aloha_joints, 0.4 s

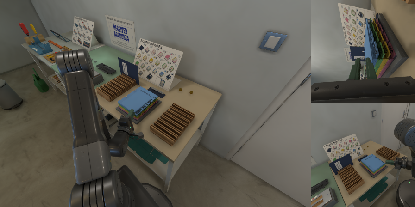R joints 26 66 129 29 -100 -89, 346 -317 877, 59 -80 -6, -13 -1 -99, 12. Torso joints 419. Base. Head -44 45. Camera -110 -58 1462, 50 -49 -71, -70 -72 0
[0.446, 1.159, 2.258, 0.500, -1.751, -1.549, 0.11, 0.419, 0.000, 0.000, 0.000, -0.773, 0.787]

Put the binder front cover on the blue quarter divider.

[0.483, 0.887, 2.352, 0.363, -1.631, -1.748, 0.17, 0.419, 0.000, 0.000, 0.000, -0.772, 0.787]
